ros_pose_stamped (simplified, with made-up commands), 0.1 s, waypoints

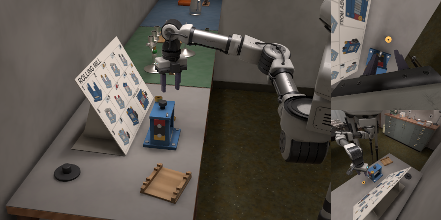R 746 -284 155, 1 0 -100, -67 -75 0, 46. Base. Camera 227 910 788, 36 -79 -49, -91 -42 1
pose: {position: {x: 0.7462, y: -0.2837, z: 0.1547}, orientation: {x: -0.934, y: 0.357, z: -0.002, w: 0.001}}
gripper: {position: 0.0455}
base: {forward: 0.0000, left: 0.0000, turn_left: 0.000}

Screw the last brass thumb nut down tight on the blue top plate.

pose: {position: {x: 0.7413, y: -0.2970, z: 0.0647}, orientation: {x: -0.933, y: 0.360, z: -0.003, w: 0.001}}
base: {forward: 0.0000, left: 0.0004, turn_left: 0.000}
